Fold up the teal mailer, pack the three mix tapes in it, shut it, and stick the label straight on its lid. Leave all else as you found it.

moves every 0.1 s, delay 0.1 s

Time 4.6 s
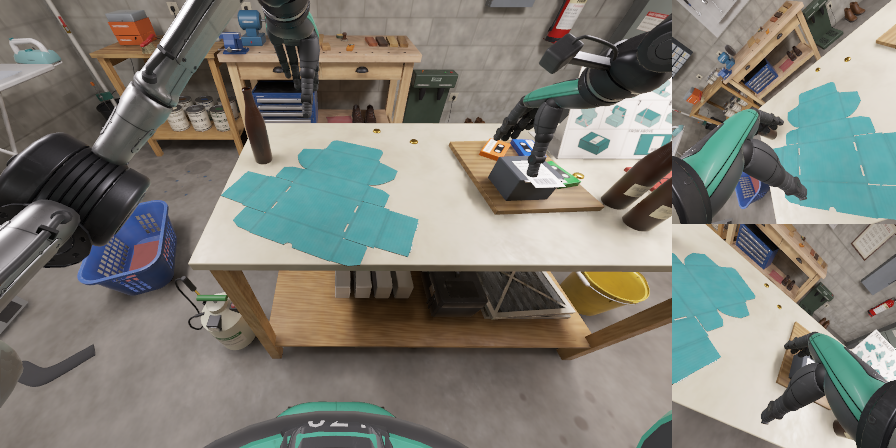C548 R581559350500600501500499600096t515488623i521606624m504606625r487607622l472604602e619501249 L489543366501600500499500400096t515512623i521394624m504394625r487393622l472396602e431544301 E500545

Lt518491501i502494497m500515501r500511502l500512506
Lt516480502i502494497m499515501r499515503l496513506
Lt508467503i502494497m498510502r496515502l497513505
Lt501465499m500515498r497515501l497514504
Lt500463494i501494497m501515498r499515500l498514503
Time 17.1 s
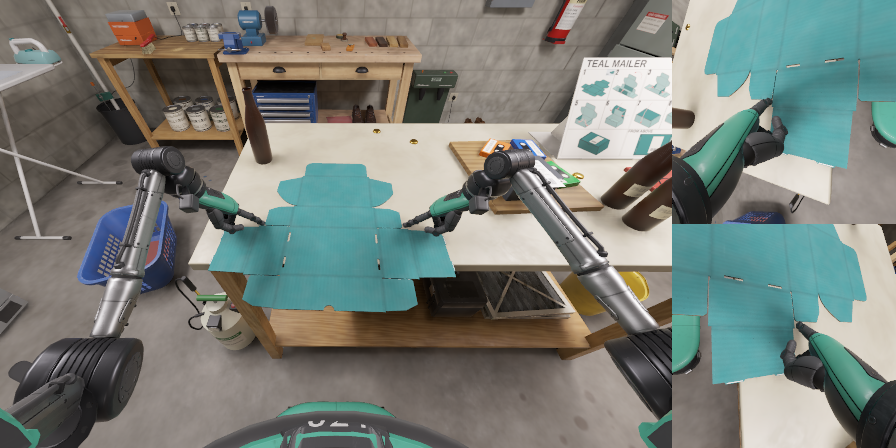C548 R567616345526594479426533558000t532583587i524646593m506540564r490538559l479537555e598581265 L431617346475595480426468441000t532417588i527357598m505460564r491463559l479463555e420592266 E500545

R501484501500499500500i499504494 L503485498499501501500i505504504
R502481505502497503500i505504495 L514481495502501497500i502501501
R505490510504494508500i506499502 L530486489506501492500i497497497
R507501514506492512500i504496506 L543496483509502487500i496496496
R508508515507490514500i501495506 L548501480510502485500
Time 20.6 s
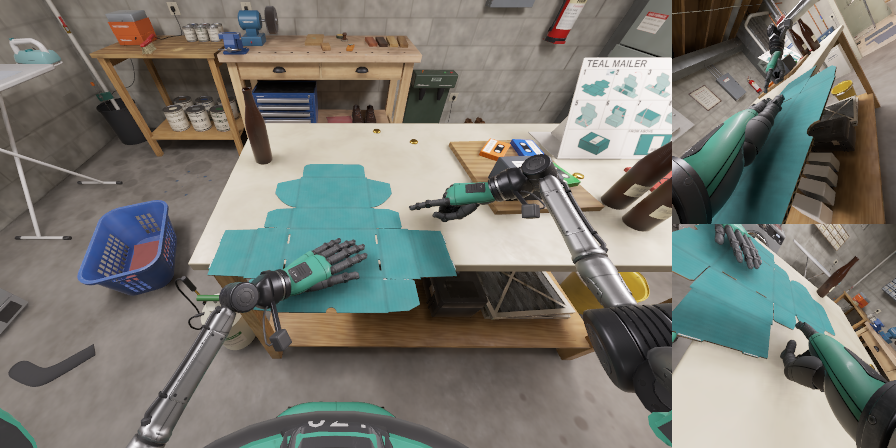C548 R572620361486599505406485531000t532583587i526644596m506540564r490538559l479537555e594579272 L498631321540587527428548450029t556396574i527356597m504347602r482355597l460377585e428604221 E500545

R499501501500499500500 L500513501503499500500t501500500e503500497
R498501501 L500508502507500500500t498499500e502500496
R498501501 L500506504511500500500i500499499
R498502501 L500506505513500500500t501500500i500499499
L500505506514500500500i500501500l500500501
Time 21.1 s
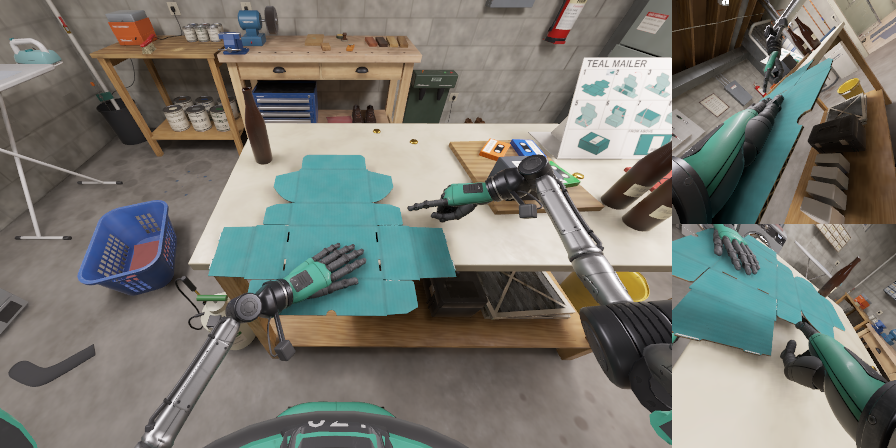C548 R571620362486599504406486530000t532583587i526644596m506540564r490538559l479537555e593579273 L498636323540584537429554456030t554395574i527355596m504346601r482355597l460377584e429604220 E500545

R499501502500499500500 L500505507515500500500t502501500i500501501r500501501
R498501502 L500504507515500501500
R498501501 L500504507514500501500l500500499
R497502501500499500500 L500503507512500501500r500501502
R495502502 L500502505509500500500l500500499
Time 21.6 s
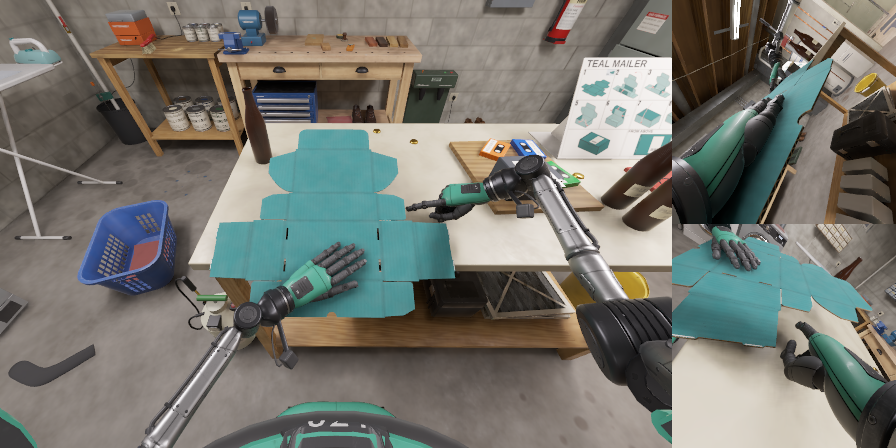C548 R570621362486599504406486530000t532583587i526644596m506540564r490538559l479537555e592579274 L498637327540572557429564471030t555396574i527356596m504346601r482355597l460377585e427603219 E500545

R487502504500497501500 L500502503506500500500m500501501l500500499
R476501505501495503500 L500502502m500500501r499500500
R468501507501494504500
R466502507501494505500
R465501507501493506500 Lm500501500r500501500l500499498
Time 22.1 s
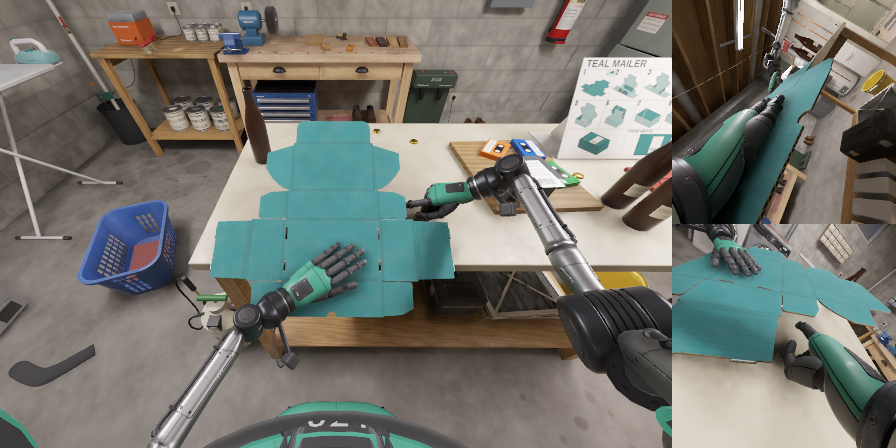C548 R560622364482598504404481522000t532583587i526644596m506540564r490538559l479537555e588579277 L498637328540567562429566475030t556396574i527356597m504346602r482355597l460378586e429604219 E500545

R465501507501492507500 Ll500499498
R466501507501492508500 Lm500502501r500500499l500499497
R467501507501493509500i501499501 L500502500499500500500m500500499r501500501l499498496
R473501506501494507500 L500501499496500500500m500501501r501500501l499498495
R482500504501496504500 L500501497492500501500l499497495
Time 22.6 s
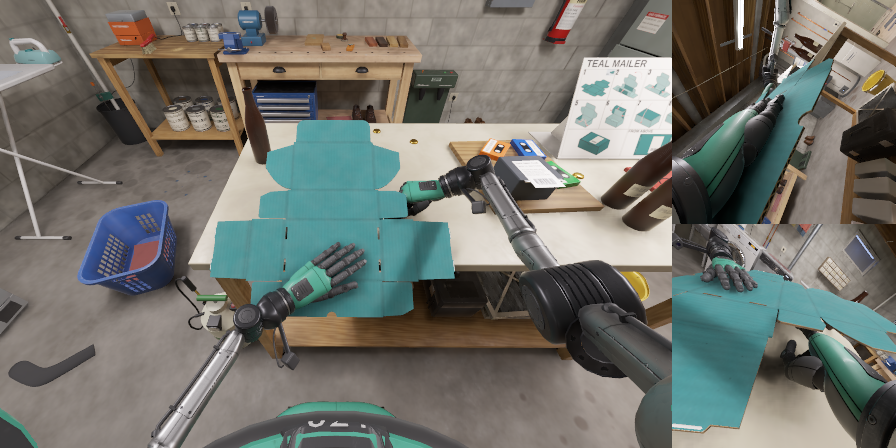C548 R542622368468595502406468509000t532583587i527643597m506540564r490538559l479537555e577576285 L498637328540567562429566475030t556396574i527356597m504347601r482354597l460377585e429604219 E500545

R492499502501497502500 L500500495488500501500i500500499r500501501l499497494
R498500501i499501500 L500500494486500500500m500501502l499497494
R500499501500499500500i499501499 L500499494485500500500i500501500m500501502l499497494
R500500501500499500500i499501498 L500500494484500501500i500500501r500502502l499497494
L500500494483500501500t499500500m500502503r500503503l499498494
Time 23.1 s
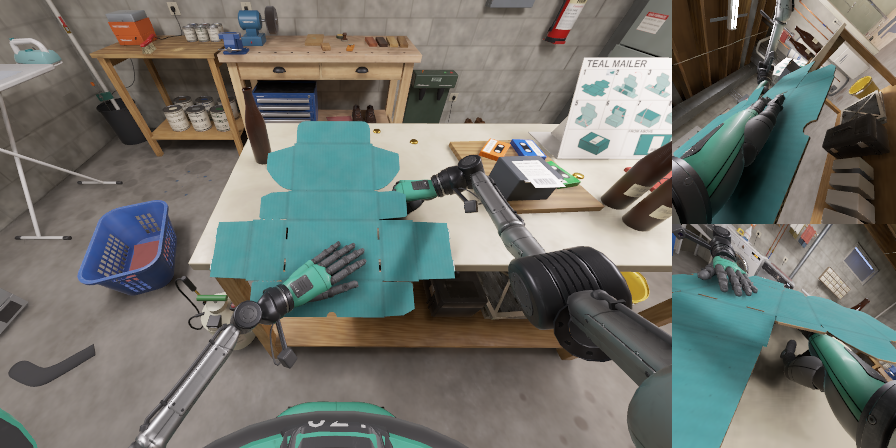C548 R539623368466594502406466505000t532583587i526643597m506540564r490538559l479537555e573573289 L498636324541578547429560462031t556396574i527357596m504345600r482352594l460374581e424603220 E500545

R500499500500499500500i500502497 L500500494483500501500r500504505l499498494
Ri501502497 L499501495483500503500r500504505l499498495
R500497500500499499500i502502498 L498503495483500505500m500502503r500507509l499499496
R500496500i503500500 L498505495482500507500r499508510l498500497
R500495500500499499500i503498503 L497507495482501509500m499504505r499510512l498501498
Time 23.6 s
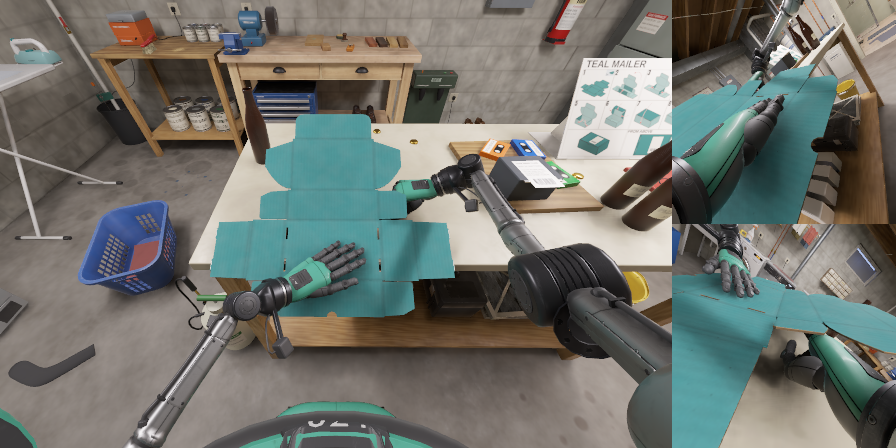C548 R539622368466594501406466504000t532583587i526644596m506540564r490538559l479537555e573573290 L498634321540587528428549450032t555396574i527356597m505343597r483349589l460370575e425603221 E500545

R500495499500499498500i503498503 L497510496482501509500
R500494499i504499501 L497512497483501509500m499506507r498512515l498502500
R500495499i505502497 L498513497486500508500m499507508r498514517l498504505
R500496500501500499500i505506492 L498515498488500508500m499508509r497516519l498505507
Ri504507491 Lm498508510r497517520l498506509
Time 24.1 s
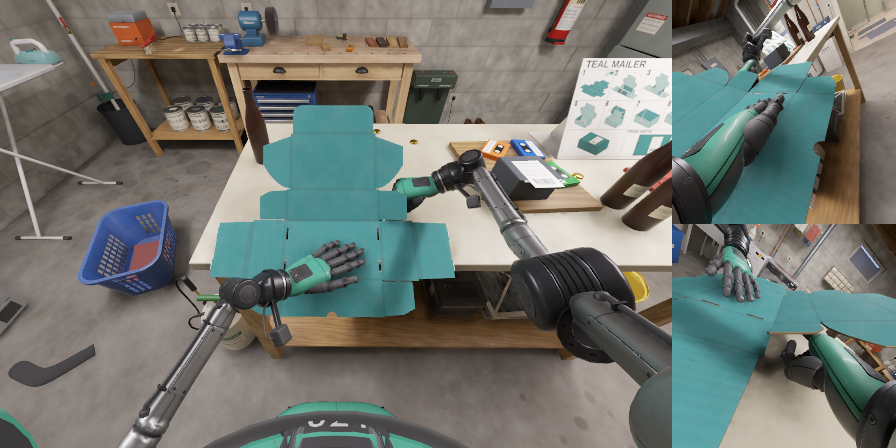C548 R539620368468595501405468504000t532583587i528640601m506540564r490538559l479537555e574574289 L497632319536592516426539445033t555396574i527356597m505341595r484347586l459370573e426604224 E500545

R500498501i502508490 Lm498509510r497518521l498506509
Ri499508489 Lm498509510r497520522l498506510
Ri497507490 Lm498510510r497521522l498507510
Ri496504494 Lr497521521l499507509
Ri498499501 Lm499508507r498522521l500507509
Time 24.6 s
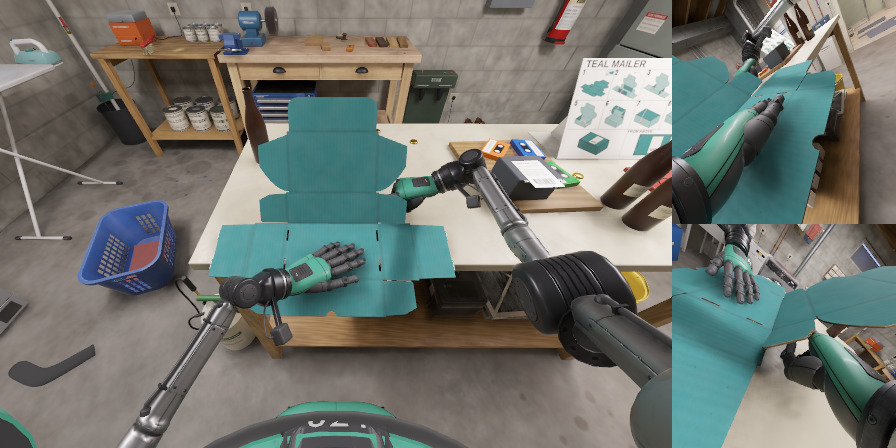C548 R539620367469595501405469504000t532583587i525648590m506540564r490538559l479537555e575574288 L497633319535592515426537445032t555396574i527356597m504343598r482351592l458374580e426604225 E500545

Ri502493508 Li500502502m499508507l501506507
R500498499500498499500i506490512 Lm499511510r499520518
R498494498500493495500i509492509 L498514500i500502502m499509509r499520518l502505506
R496490494500489491500i510495506 L498515502i500501500m499508509r499520518l502505506
R494486488501490489500i509499501 L497515503i499501501m499508509r499520518l502503505
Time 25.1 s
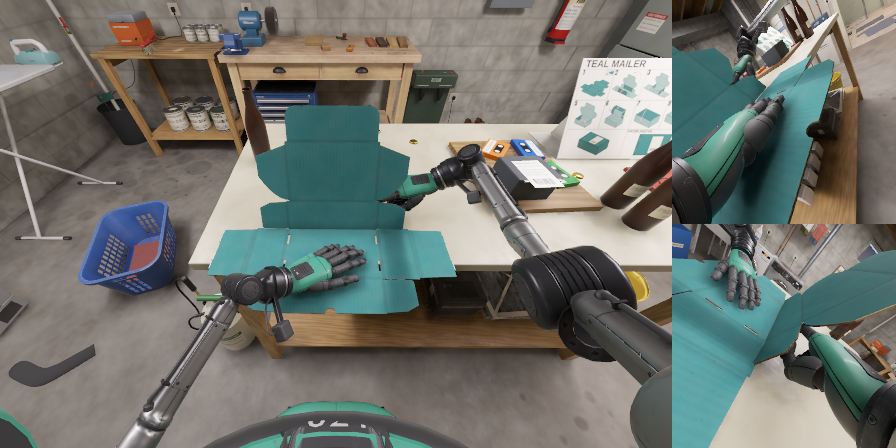C548 R539618367473596499404473499000t532583587i529638603m506540564r490538559l479537555e574573289 L497633320534593514425536445030t555396574i527356597m505346600r482354596l459378585e426604226 E500545

R493486484501493488500i504506493 L498516504m498508509r498521518l502504505
R495489485501496490500i498507492 L498516503m497505506l501503503
R496492489500497493500i494506493 Lm496505506
R499497494i493506492 Lm496506507r496520517
R499500499500498499500t500500499i496506491 Lm495507508r495520517
